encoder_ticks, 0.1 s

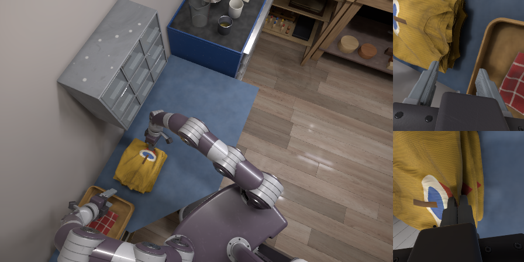R joints -16 81 -14 70 37 52 -39, 531 57 847, -16 44 -88, 46 -76 -46, 6. L joints 38 26 40 86 -138 -43 -44, 414 334 921, 21 -42 -88, -44 77 -47, 60. Torso joints 740. Base. Camera 156 39 1957, 27 -19 -94, -58 -81 0
1864,2970,1886,2845,2466,2635,1602,6,2480,2340,2500,3028,483,1559,1551,60,740,0,0,2048

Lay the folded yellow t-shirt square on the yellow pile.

1858,2967,1887,2848,2446,2622,1619,19,2480,2340,2500,3028,482,1558,1551,60,740,0,0,2048
